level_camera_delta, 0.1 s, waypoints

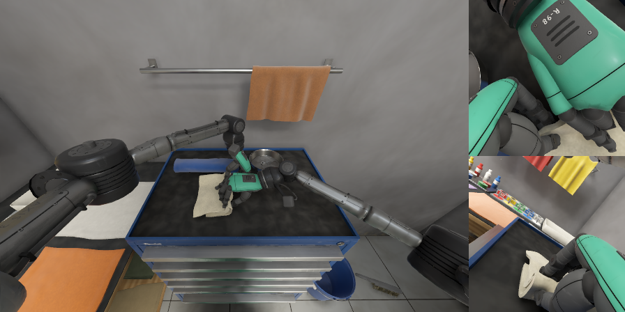R -27 436 310, -50 86 -8, -86 -51 0, 5, tips 14 30 124, 22 49 125, 3 52 126, -13 48 122, -27 88 110. L -14 437 411, -50 86 -8, -86 -51 1, 4, tips 14 -30 125, 19 -49 125, 5 -48 125, -13 -47 121, -28 -88 110. Base. Head 0 36. Camera 580, 0 61 79, 100 0 0

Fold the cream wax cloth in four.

R502489500499500513495t504526491i497485493m501492496r500499499l500501500 L503489500501500512496t504471489i500515493m501507496r500500500l500499500 B499500500 E499500
